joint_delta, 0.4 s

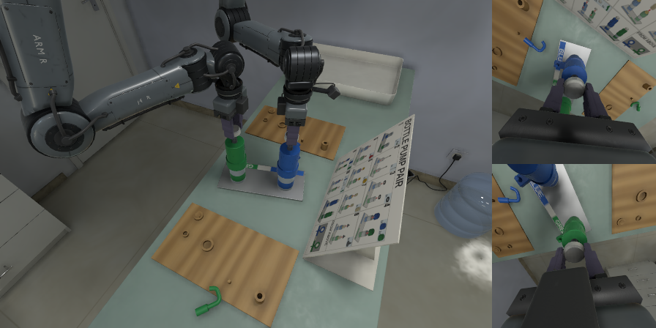R joints -9 24 -65 122 22 -96 48, 168 -42 240, 0 1 -100, -3 -100 -1, 38. L joints -4 -5 -28 100 -35 -101 -98, 331 3 243, 0 0 -100, 35 -94 0, 38. Torso joints 718. Base. Camera 473 -507 724, -33 56 -76, 89 46 -4

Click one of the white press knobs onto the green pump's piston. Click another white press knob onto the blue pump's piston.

R494495501476530522547483 L512509497464463530452483 B500500500
